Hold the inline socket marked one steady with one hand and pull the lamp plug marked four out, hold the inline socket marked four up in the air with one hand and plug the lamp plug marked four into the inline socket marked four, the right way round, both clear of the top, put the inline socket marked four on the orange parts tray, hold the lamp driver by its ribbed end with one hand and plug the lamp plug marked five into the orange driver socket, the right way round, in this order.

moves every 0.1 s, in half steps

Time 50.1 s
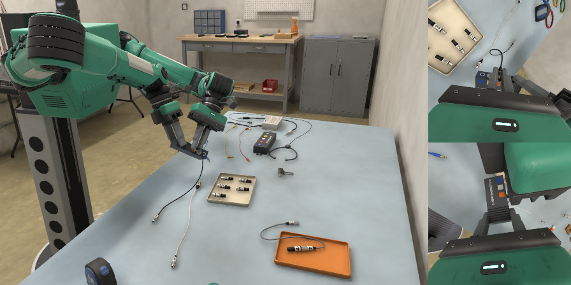C523 R472604487534591475551461423046e421519421 L483606482464577447421445474009e487584600

R496498505 L498496501
hold
R495498504
R495498504501498502500
hold
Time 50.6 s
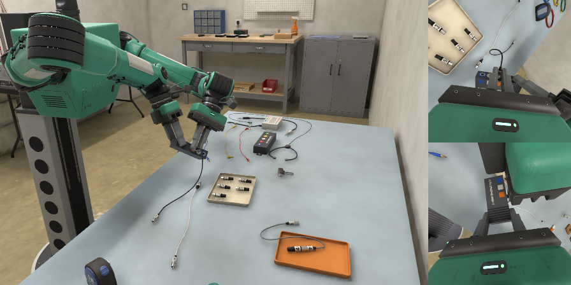C523 R472603487533591475551461423046e421519421 L483606482464577447421445474009e487584600

L501496502
L501496502497498500513
hold
hold
hold
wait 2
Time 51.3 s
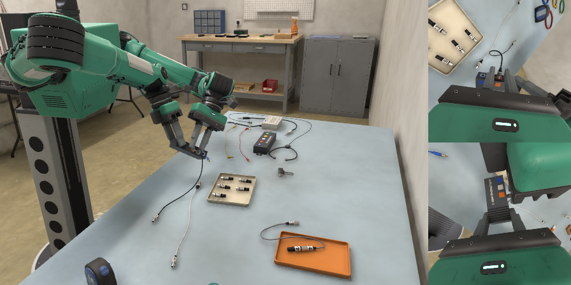C523 R471604487533591476551461423046e421519421 L483606481465577446421445474022e487584601

L500496503
L506484505
L519468508
L537448512
R500498500 L553436517
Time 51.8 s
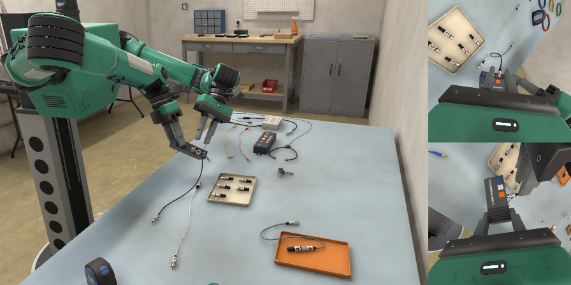C523 R471604487533591476551461423046e421519421 L490598483465577446421445474022e488581601

R502494489500504497500 L563436520
R505490471504510495500 L566442520
R509484448508516491500 L555454516
R514480429512522486500e431512455 L537468512
R517478417512526483500e423514455 L516484505
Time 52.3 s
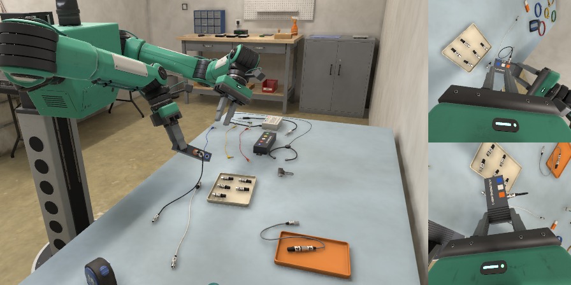C523 R475600474537590477537464415046e410520413 L504586487465577446421445474022e491571600

R519476410512528483500e416514456
R521476406512526483500
R522476403511524484500
R523480402508520484500 L498498504
R526484405506516485500e441522479
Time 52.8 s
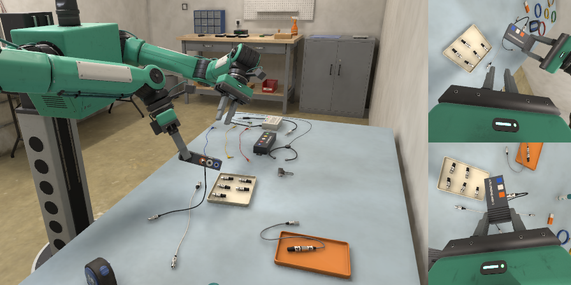C523 R481596447545587478512470405046e388526403 L504586487465577446421445474022e492571600

R529488405503508488500e451516485
R531496406502500489500e459516489
R532514410503496488500e466520491
R532536423508496484500
R525560451515498481500
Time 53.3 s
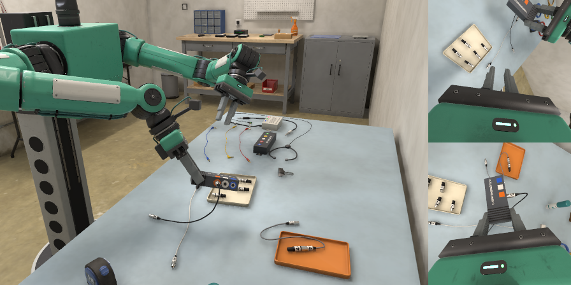C523 R491600424555582483509475404046e377532400 L504586487465577446421445474022e492571600

R517578477523502477500
R510588497527504477500
R507590512527506479500e506538498
R506588521525504483500
R505578526519502488500
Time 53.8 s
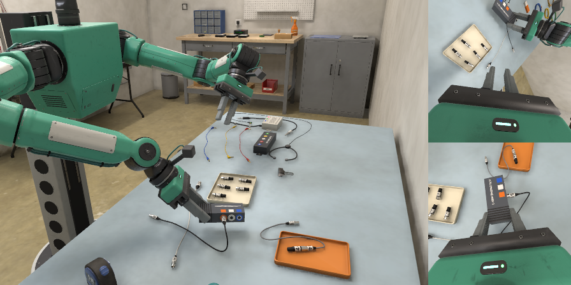C523 R494624423568573499503497400046e375543399 L504586487465577446421445474022e491570601

R502562529511502494500
R502542529
R500526523
R498516517
R499506508500500497500
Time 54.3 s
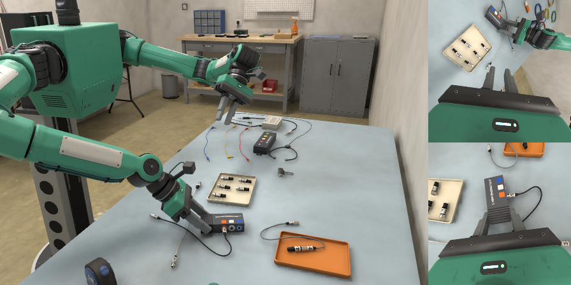C523 R494634428569572501502500400046e379549399 L504586487465577446421445474022e491570601

hold
hold
hold
hold
R498496504500500500500
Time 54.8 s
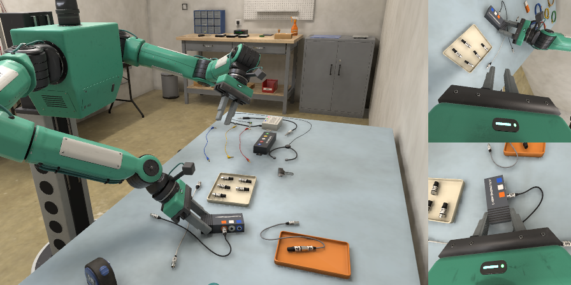C523 R494634428570572501502500400046e379550399 L504586487465577446421445474022e491570601

hold
hold
hold
R500498503500500500520
hold
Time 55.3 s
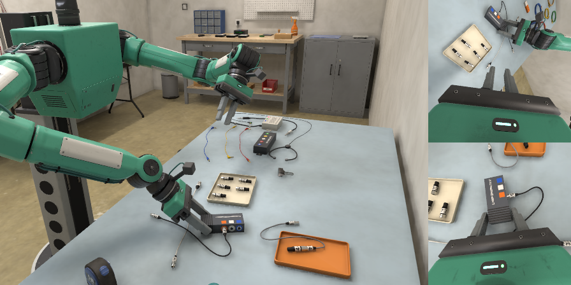C523 R494634428569572501502500400064e379550399 L504586487465577446421445474022e491570601

R498496501
hold
hold
R494490502
R487476502
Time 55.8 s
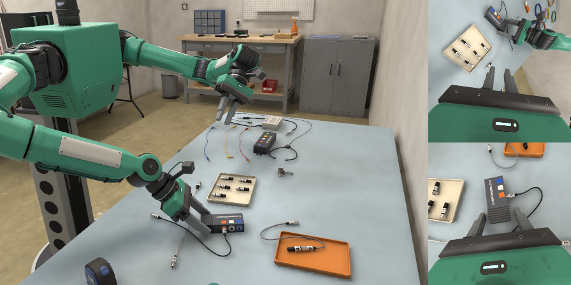C523 R494632428569572501502500400066e378550399 L504586487465577446421445474022e491570601

R475456504e476476495
R467440503
R462432503
R461432502
R468440501
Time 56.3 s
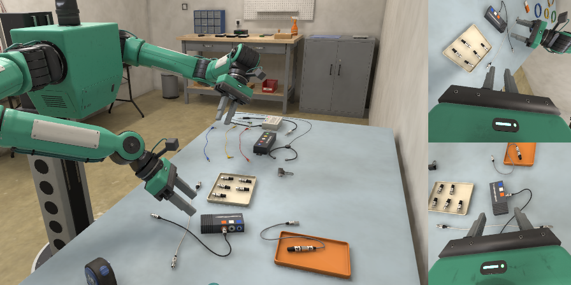C523 R485617428570572501502500400066e366544398 L504586487465577446421445474022e491571601

R477456503
R487476502
R495490504
R500496503
hold
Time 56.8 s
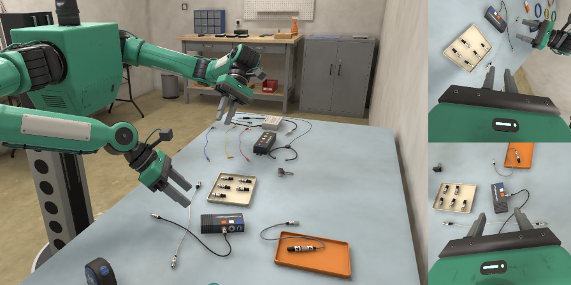C523 R482612428569572501502500400066e361543398 L504586487465577446421445474022e491571601

hold
hold
hold
hold
hold
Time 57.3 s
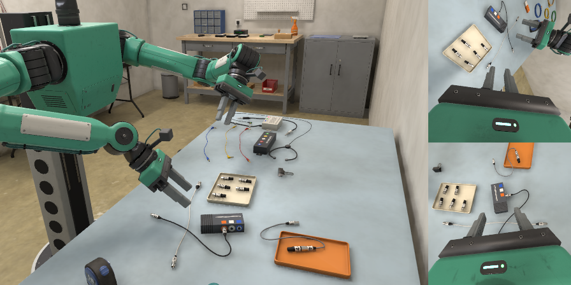C523 R482612428569572501502500400066e361543398 L504586487465577446421445474022e491570600

hold
hold
hold
hold
hold
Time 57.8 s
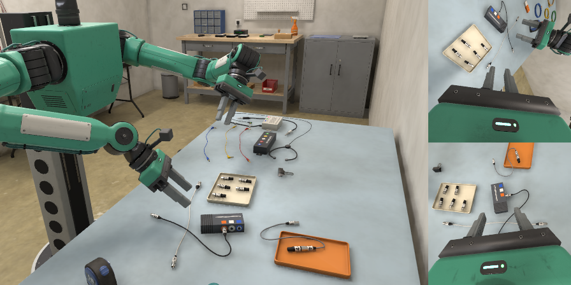C523 R482612428569572501502500400066e361543398 L504586487465577446421445474022e491570600

done
